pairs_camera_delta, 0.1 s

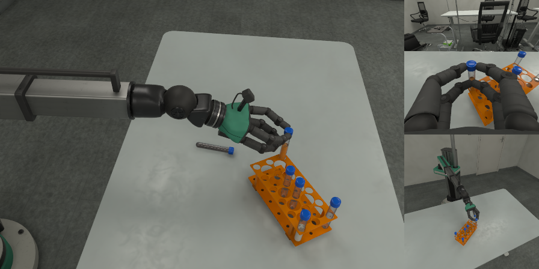R 180 3 855, 93 29 23, -6 72 -69, 13, tips 18 -15 146, 18 15 146, -18 5 144, -18 -6 144. Camera 745, 0 -70 -72

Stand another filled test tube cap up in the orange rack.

position x=+0 y=+16 z=+17 rotation rx=-0.1 ry=+0.7 rz=-0.6 grip=-13 thumb thumb_x=+0 thumb_y=+13 thumb_z=-5 index index_x=+0 index_y=-19 index_z=-8 middle middle_x=+0 middle_y=-13 middle_z=-6 ring ring_x=+0 ring_y=+12 ring_z=-6
